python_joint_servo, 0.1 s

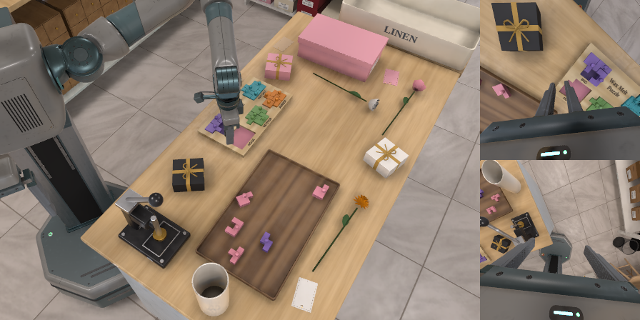R joints 119 15 -85 93 -61 100 -99, 521 2 401, 0 0 -100, 0 -100 0, 128. L joints 53 111 -71 128 90 -70 -86, 288 582 85, -1 0 -100, -97 26 1, 24. Torso joints 766. Base. Camera 1048 244 1142, -51 25 -82, 45 89 0
right.servo_j([2.073, 0.268, -1.487, 1.619, -1.071, 1.749, -1.724])
right.gripper.move(0.128)
left.servo_j([0.928, 1.932, -1.246, 2.230, 1.569, -1.224, -1.497])
left.gripper.move(0.024)
torso.move(0.766)
base.move(0.000, 0.000, 0.000)

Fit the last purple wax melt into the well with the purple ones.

left.servo_j([0.922, 1.744, -1.123, 2.124, 1.552, -1.352, -1.417])
